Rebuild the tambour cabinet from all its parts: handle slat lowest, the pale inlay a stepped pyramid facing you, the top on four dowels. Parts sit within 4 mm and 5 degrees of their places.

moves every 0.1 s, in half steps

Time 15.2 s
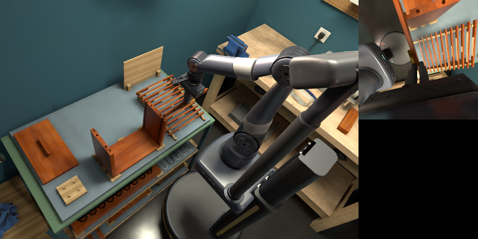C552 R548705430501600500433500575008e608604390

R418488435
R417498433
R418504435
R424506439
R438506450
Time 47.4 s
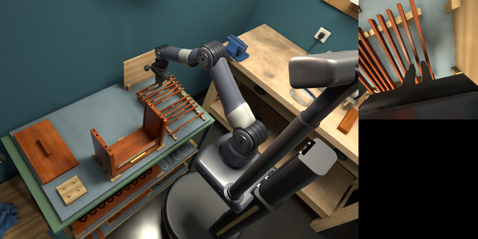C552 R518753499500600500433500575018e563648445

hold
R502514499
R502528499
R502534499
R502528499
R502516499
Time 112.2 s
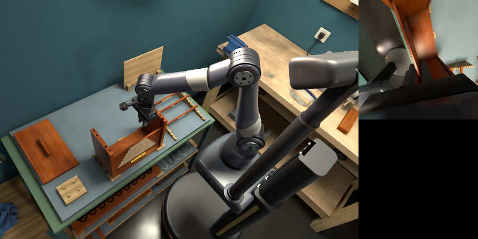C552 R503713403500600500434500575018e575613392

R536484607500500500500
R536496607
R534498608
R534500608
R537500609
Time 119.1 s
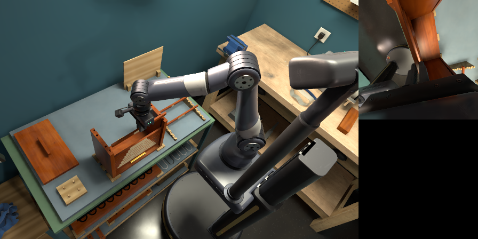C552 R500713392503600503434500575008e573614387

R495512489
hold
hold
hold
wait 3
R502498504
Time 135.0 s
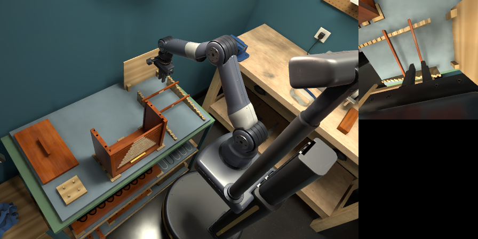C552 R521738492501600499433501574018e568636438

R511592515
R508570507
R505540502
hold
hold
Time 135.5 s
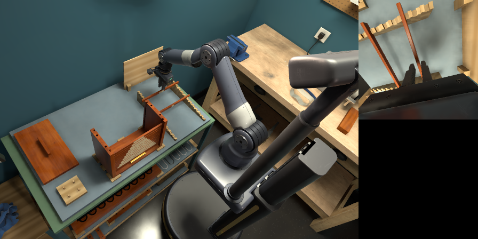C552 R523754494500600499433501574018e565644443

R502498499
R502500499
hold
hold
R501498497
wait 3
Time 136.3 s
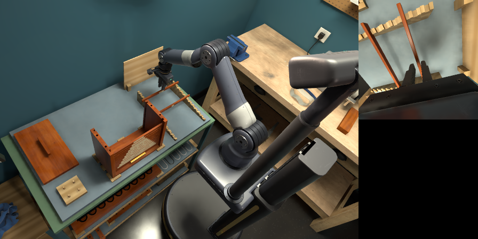C552 R523754494500600499433501575018e565644443

R502514499
R503530496
R501536497
R502530499
R502516499
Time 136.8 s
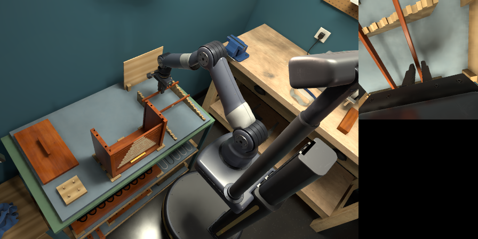C552 R523762494501600499433501575018e563648445

hold
R502498499
R502498499500500500482
hold
hold
hold
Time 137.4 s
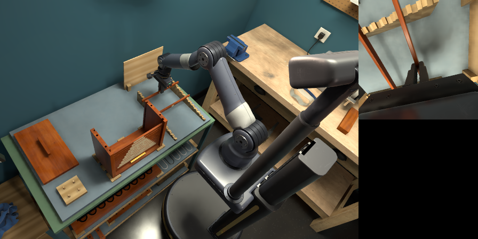C552 R523762494501600499433501575008e563648445

hold
hold
R502476499
R505452496
R510438489
R517430476
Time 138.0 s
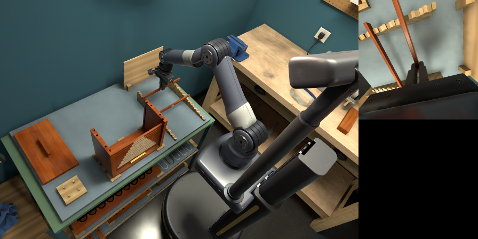C552 R524752492500600500433501575008e566642442

R524418466
R530406457
R533404453500500500500
R531404450
R528408442
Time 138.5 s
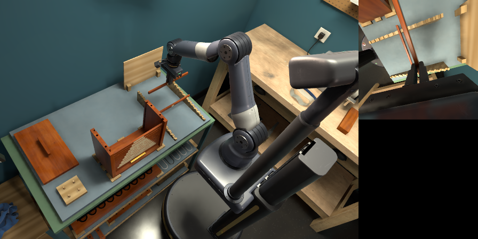C552 R531727480500600500433500575008e576624429

R521412432
R509424421
R497436410
R487450402499500498500
R476466398
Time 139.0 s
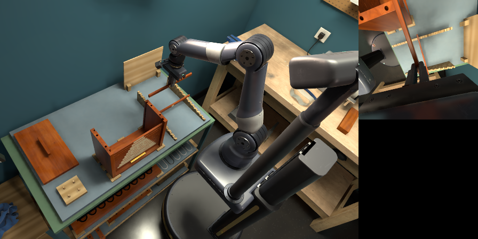C552 R531710457501600501433500575008e586612410

R464482397
R457492396500500500500
R455500397
R454504400
R454506400
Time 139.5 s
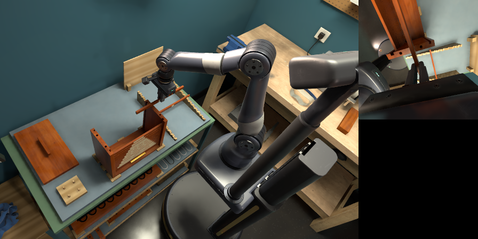C552 R519709429501600501433500575008e586610399

R452506399499500498500
R452504399
R454504400
R455506402
R457508405500500500500
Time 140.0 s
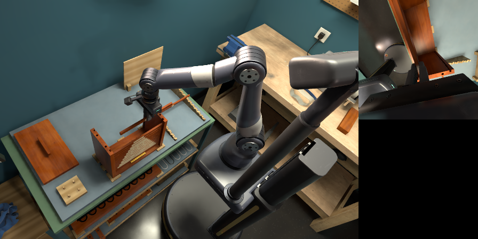C552 R506711403502600502434500575008e578611392

R465510422
R474512441
R482516462
R488518475
R496512487
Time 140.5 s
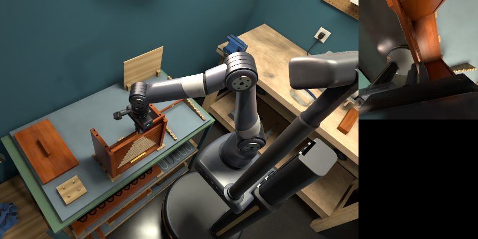C552 R499715390503600502434500575008e571615387

R501504497
hold
hold
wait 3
R502498504
hold
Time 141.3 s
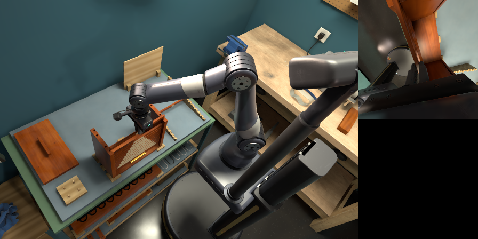C552 R499715390503600502433500575008e571615387

hold
hold
R502504499
R501512497
R501516497
R499516498
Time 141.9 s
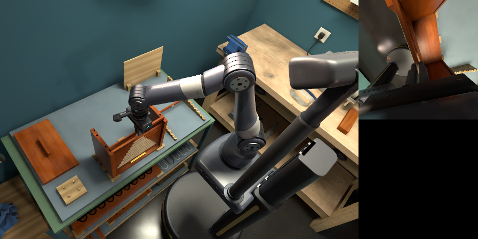C552 R499717390503600502433500575008e570615387

R500518500
R503524501497500504500
R504526500
R505522502
R503520501
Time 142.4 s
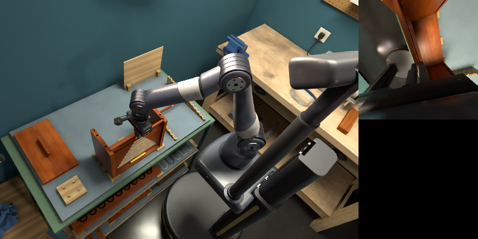C552 R499724390501600501433500575008e567617387

R503520501498500501500
R503512501
hold
hold
R500498500500500500510
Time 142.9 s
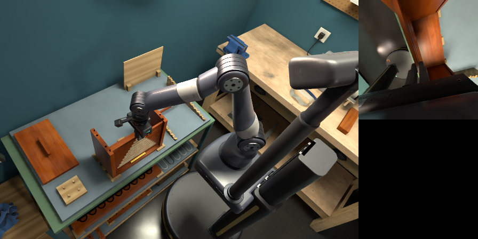C552 R499727390501600500433501575008e566618388

hold
R503500501
hold
R503494501
R502474499
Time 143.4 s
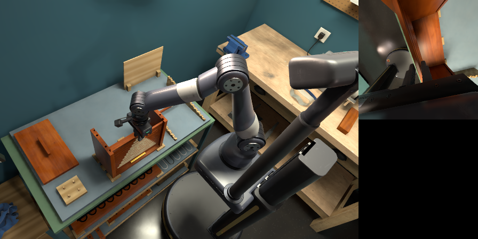C552 R499726390501600500433501575018e566618388

R504452503
R510442517
R518446538
R531458565
R541472585
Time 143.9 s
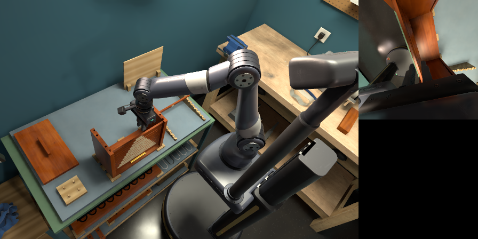C552 R503714398501600500433501575018e575613390

R545484594
R545492598
R547498599
R547498597
R547498597
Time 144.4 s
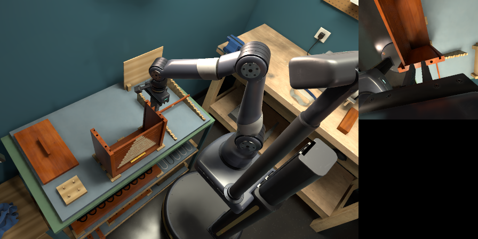C552 R515712423501600499433501575018e582611398

R547500597
R547504597
R546508596
R546518596
R546528591
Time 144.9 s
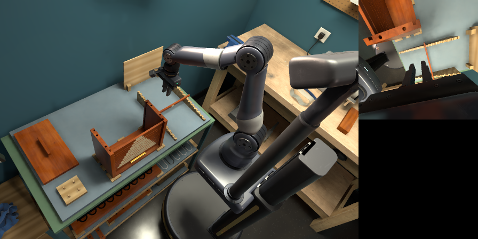C552 R527714449501600499433501575018e585611407

R543544586
R539558577
R533572564
R530584554
R524594542
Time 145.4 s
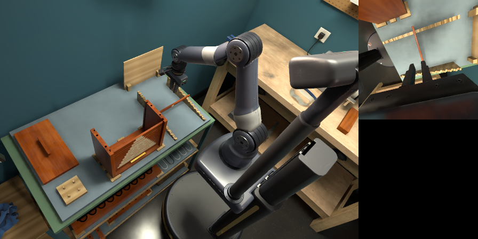C552 R537731468501600499433501575018e580618422

R518598529
R514600515
R511596510
R509574505
R506550504
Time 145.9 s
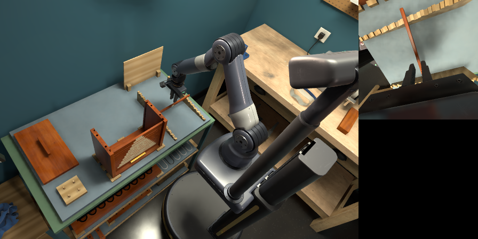C552 R540756473501600499433501575018e573630435

R504524500501500502500
R502508499
hold
hold
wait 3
R501498497
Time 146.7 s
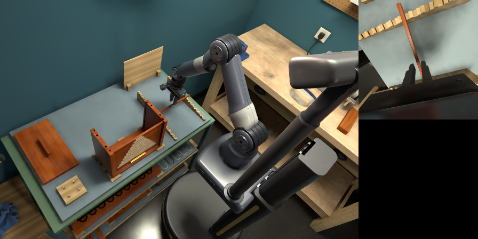C552 R541759474500600499433501575018e572632436

hold
hold
hold
R502514499
R502530499
R502534499
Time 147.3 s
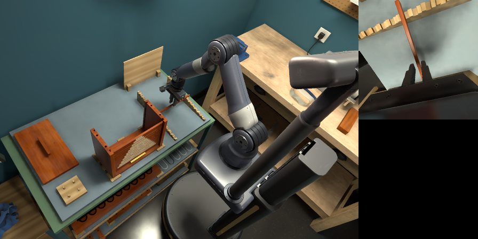C552 R541764473500600499433501575018e570634438

R502530499
R502518499
hold
hold
R502498499500500500482
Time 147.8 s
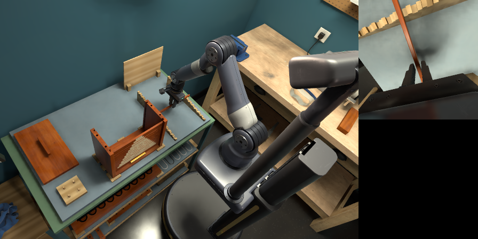C552 R541767473500600499433501575018e569637440

hold
hold
hold
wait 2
R502476499
R504452498
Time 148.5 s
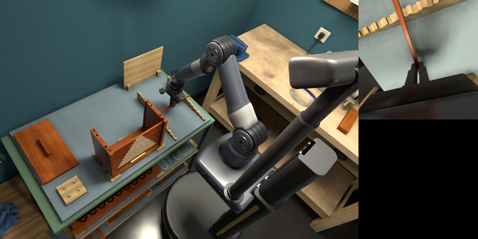C552 R541765473500600499433501575008e569636439

R505436493
R509430487
R513416481
R515402475
R515398471
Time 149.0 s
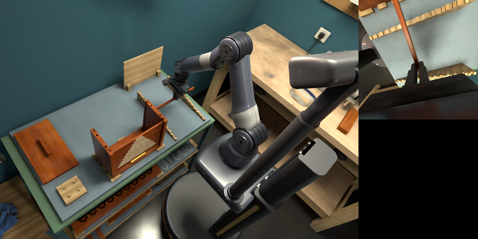C552 R543744470500600500433500575008e578622427

R514400469
R510400464
R504402454
R492410442
R481422432
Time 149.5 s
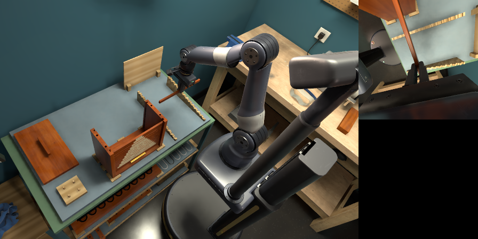C552 R544718458500600500433500575008e591610409

R467442422
R457460414500500500500
R449478411
R443490410500500500500
R440500411499500498500
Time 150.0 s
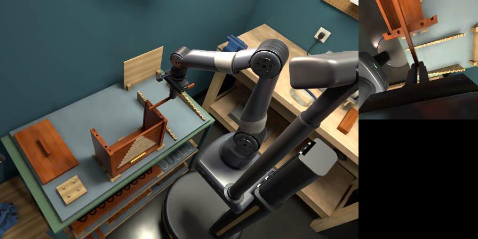C552 R532708436501600501433500575008e594607398

R440504411
R438506412500500500500
R438506412
R438506412
R441506413
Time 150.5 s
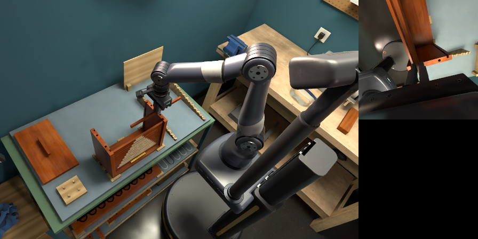C552 R515709412502600502433500575008e585609393

R441508413500500500500
R445510418
R456512435
R469512453
R478516468
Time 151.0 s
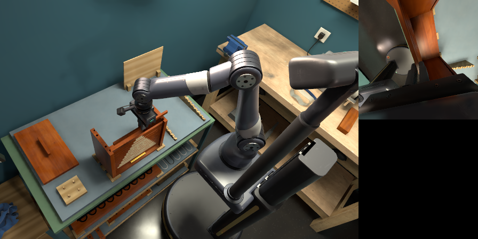C552 R501712393503600502434500575008e574613388

R485518478
R493512490
hold
R503498501
hold
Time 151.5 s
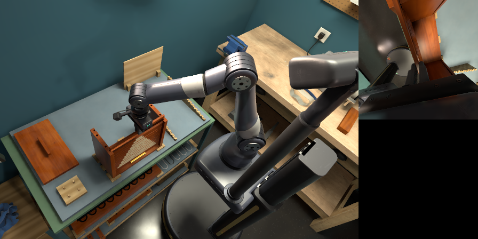C552 R499715390502600502434500575008e571615387

R503500501
R503506501
R502512499
R499514498
R499516498
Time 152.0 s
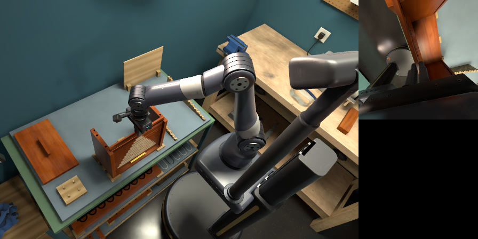C552 R499718390502600502433500575008e570615387

R500518500498500501500
R503518501496500502500
R503518501497500504500
R504516503
R504508503
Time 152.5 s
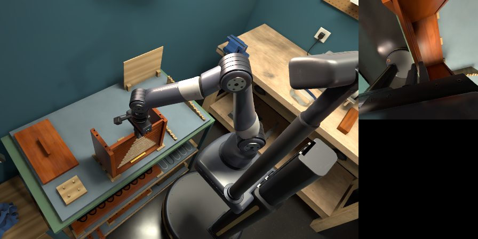C552 R499723390501600500433500575008e568616387

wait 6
R503500501
hold
hold
hold
R503500501500500500510
hold
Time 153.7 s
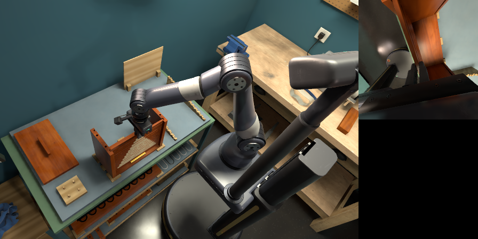C552 R499723390500600500433500575012e568616387

R503498501
hold
R503484501
R503460501
R502442508
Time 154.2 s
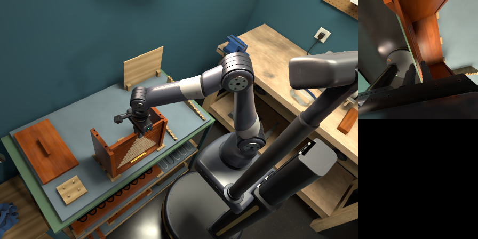C552 R499719390501600500433500575018e570615387

R501438520
R501448544503500501510
R500464575504500503500
R499480600504500505500
R498492612504500505500
